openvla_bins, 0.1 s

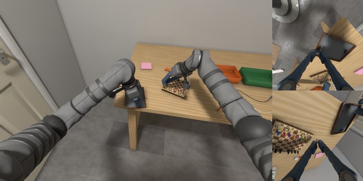R 170 -51 817, -41 33 85, -90 1 -44, 4. L 8 62 746, 23 57 79, -28 -74 61, 12. Camera 629, 0 -70 -71

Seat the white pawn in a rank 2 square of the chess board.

132 126 134 133 140 123 10 122 129 128 124 127 138 25
